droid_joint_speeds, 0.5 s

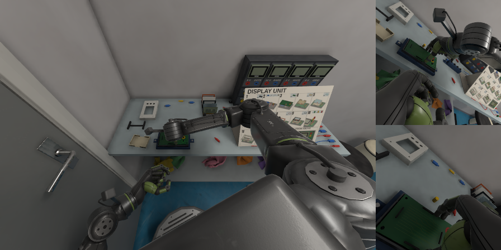R joints 66 35 -91 110 27 -94 103, 478 -146 42, 4 -5 -100, 90 -43 6, 64, tips 15 5 125, 23 82 126, 6 85 126, -10 43 56, -22 41 51. L joints -17 20 -25 132 57 -49 48, 258 -45 116, -27 -94 -19, -94 22 25, 10, tips 17 -29 106, 18 -65 108, 6 -43 74, -10 -40 66, -21 -39 60. Torso joints 430. Base. Head -25 49. Camera 92 -33 596, 59 -27 -76, -42 -91 0

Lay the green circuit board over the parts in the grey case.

[0.00, -0.02, 0.02, -0.02, 0.04, 0.00, -0.01, 0.49, 0.000, 0.000, 0.000, 0.000, 0.000, 0.000, 0.000, 0.000, 0.000, 0.000, 0.000, 0.000, 0.000, 0.000, 0.000, 0.00, 0.00, 0.00, 0.00, 0.00, 0.00, 0.00, 0.90, 0.000, 0.000, 0.000, 0.000, 0.000, 0.000, 0.000, 0.000, 0.000, 0.000, 0.000, 0.000, 0.000, 0.000, 0.000, 0.000, 0.000, 0.000, 0.000, 0.00, 0.00]
